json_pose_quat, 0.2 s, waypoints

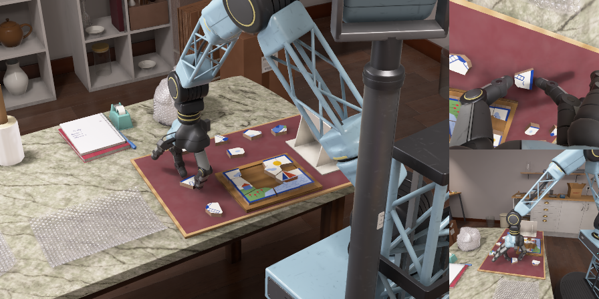R 680 91 801, 3 1 -100, 100 8 3, 45, tips 0 -35 176, 30 124 157, 0 33 178, -30 125 157. Base. Camera -690 913 1878, 70 -48 -53, -57 -82 -2
{"arm": {"position": [0.680, 0.091, 0.801], "rotation": [0.006, 0.678, 0.735, 0.013], "gripper": 0.045, "thumb": [0.000, -0.035, 0.176], "index": [0.030, 0.124, 0.157], "middle": [0.000, 0.033, 0.178], "ring": [-0.030, 0.125, 0.157]}, "base": [0.000, 0.000, 0.000]}

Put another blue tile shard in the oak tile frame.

{"arm": {"position": [0.680, 0.090, 0.793], "rotation": [0.007, 0.678, 0.735, 0.013], "ring": [-0.030, 0.124, 0.158]}}
